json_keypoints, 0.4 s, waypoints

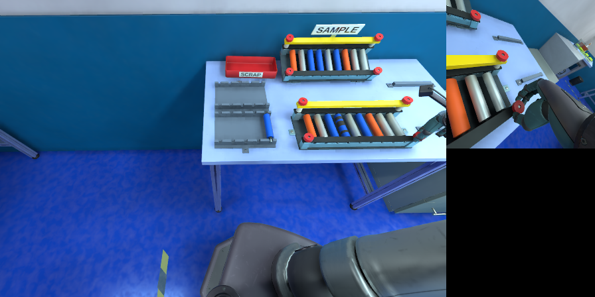R 576 -293 55, -1 1 -100, 82 -57 -1, 20, tips 15 30 124, 23 66 125, 6 64 125, -10 40 59, -21 41 54. Base. Camera 6 176 573, 50 18 -85, 34 -94 0
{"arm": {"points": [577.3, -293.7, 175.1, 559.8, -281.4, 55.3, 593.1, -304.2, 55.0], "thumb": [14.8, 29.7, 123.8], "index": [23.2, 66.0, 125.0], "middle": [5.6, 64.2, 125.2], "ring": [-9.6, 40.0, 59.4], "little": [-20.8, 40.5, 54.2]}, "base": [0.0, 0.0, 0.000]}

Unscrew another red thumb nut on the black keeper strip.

{"arm": {"points": [576.9, -294.2, 176.2, 564.2, -293.3, 56.2, 589.8, -293.7, 56.2], "thumb": [16.5, 49.3, 116.8], "index": [21.9, 55.9, 122.0], "middle": [6.3, 53.6, 121.2], "ring": [-10.5, 41.6, 55.9], "little": [-21.2, 41.5, 50.9]}, "base": [0.0, 0.1, 0.000]}
